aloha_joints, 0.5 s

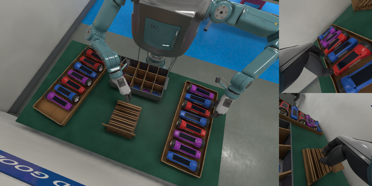R joints 45 28 -44 107 42 -62 6, 531 -60 908, 18 15 -97, 68 69 23, 14, tips 15 32 124, 21 61 125, 4 61 125. L joints 37 91 -53 118 53 -38 44, 434 420 884, 0 -1 -100, -100 3 0, 27, tips 15 -18 124, 15 -76 125, 6 -44 74. Torso joints 292. Base. Camera 776 65 1642, -37 -8 -93, -33 94 5
[0.649, 1.594, -0.926, 2.066, 0.920, -0.657, 0.776, 0.28, 0.015, -0.018, 0.124, 0.015, -0.076, 0.125, 0.006, -0.044, 0.074, 0.791, 0.490, -0.761, 1.872, 0.733, -1.090, 0.102, 0.14, 0.015, 0.032, 0.124, 0.021, 0.061, 0.125, 0.004, 0.061, 0.125, 0.292, 0.000, 0.000, 0.000]

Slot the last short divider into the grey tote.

[0.649, 1.594, -0.926, 2.065, 0.921, -0.656, 0.775, 0.29, 0.015, -0.018, 0.124, 0.015, -0.076, 0.125, 0.006, -0.044, 0.074, 0.858, 0.259, -0.739, 1.600, 0.346, -1.117, 0.382, 0.14, 0.015, 0.032, 0.124, 0.021, 0.061, 0.125, 0.004, 0.061, 0.125, 0.292, 0.000, 0.000, 0.000]
